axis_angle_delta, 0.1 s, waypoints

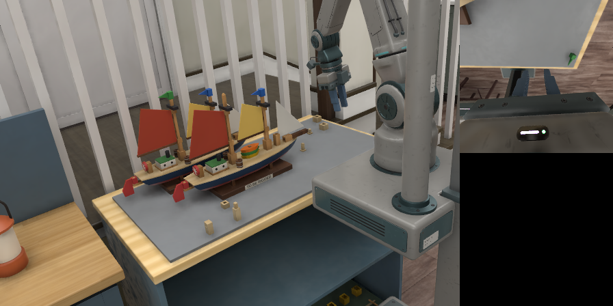R 405 -138 192, -17 -9 -98, 15 -99 6, 29. Base. Camera -566 868 703, 78 -46 -42, -55 -82 -13

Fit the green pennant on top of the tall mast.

position: -1.1 -5.3 -3.0; rotation: 0.20 0.07 -0.98 6.9
base: 0.0 0.0 0.0
